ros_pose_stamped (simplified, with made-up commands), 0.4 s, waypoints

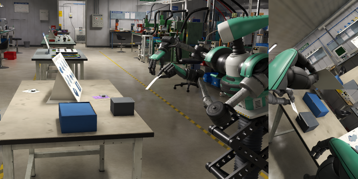R 446 -311 189, 1 0 -100, 89 46 1, 45, tips 15 17 124, 24 77 126, 6 77 125, -10 40 66, -21 39 60. L 496 -106 203, 89 0 -47, -47 1 -89, 0, tips 14 -43 123, 16 -53 125, 6 -45 63, -10 -42 56, -22 -42 51. Base. Camera 1071 1588 494, -24 -95 -20, -97 24 3
right_pose: {position: {x: 0.4463, y: -0.3114, z: 0.1888}, orientation: {x: 0.518, y: 0.855, z: 0.003, w: 0.002}}
right_gripper: {position: 0.0455}
right_thumb: {thumb_x: 0.0151, thumb_y: 0.0166, thumb_z: 0.1243}
right_index: {index_x: 0.0238, index_y: 0.0774, index_z: 0.1257}
right_middle: {middle_x: 0.0064, middle_y: 0.0768, middle_z: 0.1251}
right_ring: {ring_x: -0.0097, ring_y: 0.0405, ring_z: 0.0661}
right_little: {little_x: -0.0214, little_y: 0.0390, little_z: 0.0601}
left_pose: {position: {x: 0.4955, y: -0.1060, z: 0.2032}, orientation: {x: -0.602, y: 0.608, z: -0.366, w: 0.366}}
left_gripper: {position: 0.0000}
left_thumb: {thumb_x: 0.0145, thumb_y: -0.0426, thumb_z: 0.1235}
left_index: {index_x: 0.0164, index_y: -0.0526, index_z: 0.1254}
left_middle: {middle_x: 0.0063, middle_y: -0.0448, middle_z: 0.0629}
left_ring: {ring_x: -0.0097, ring_y: -0.0423, ring_z: 0.0559}
left_little: {little_x: -0.0218, little_y: -0.0418, little_z: 0.0509}
base: {forward: 0.0000, left: 0.0000, turn_left: 0.000}

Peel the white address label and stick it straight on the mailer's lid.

right_pose: {position: {x: 0.4464, y: -0.3113, z: 0.1887}, orientation: {x: 0.518, y: 0.855, z: 0.003, w: 0.002}}
right_gripper: {position: 0.0457}
right_thumb: {thumb_x: 0.0152, thumb_y: 0.0167, thumb_z: 0.1243}
right_middle: {middle_x: 0.0064, middle_y: 0.0777, middle_z: 0.1251}
right_ring: {ring_x: -0.0098, ring_y: 0.0400, ring_z: 0.0653}
right_little: {little_x: -0.0209, little_y: 0.0389, little_z: 0.0595}
left_pose: {position: {x: 0.5123, y: -0.0857, z: 0.2023}, orientation: {x: -0.621, y: 0.591, z: -0.369, w: 0.358}}
left_thumb: {thumb_x: 0.0171, thumb_y: -0.0540, thumb_z: 0.1193}
left_index: {index_x: 0.0185, index_y: -0.0396, index_z: 0.1202}
left_middle: {middle_x: 0.0063, middle_y: -0.0448, middle_z: 0.0628}
left_ring: {ring_x: -0.0098, ring_y: -0.0425, ring_z: 0.0556}
left_little: {little_x: -0.0214, little_y: -0.0416, little_z: 0.0511}
base: {forward: -0.0002, left: 0.0000, turn_left: 0.000}
